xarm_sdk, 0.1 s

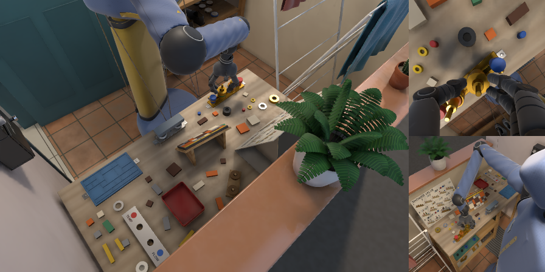R 485 -234 69, -3 0 -100, -95 -31 3, 40, tips 0 -32 176, 15 31 178, -15 31 178. Base. Camera 721 -1112 1009, -19 51 -84, 93 36 1
arm.set_servo_cartesian([485.2, -234.2, 68.5, 178.3, 0.3, -72.1])
arm.set_gripper_position(226)
arm.move_thumb(0.0, -31.9, 176.1)
arm.move_index(15.2, 31.1, 177.7)
arm.move_middle(-15.2, 31.0, 177.8)
base.move(0.0, 0.0, 0.0)

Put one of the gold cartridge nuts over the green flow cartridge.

arm.set_servo_cartesian([484.8, -234.4, 68.5, 178.3, 0.3, -77.1])
arm.set_gripper_position(144)
arm.move_thumb(0.0, -19.0, 172.5)
arm.move_index(15.2, 20.4, 175.2)
arm.move_middle(-15.2, 21.5, 175.6)
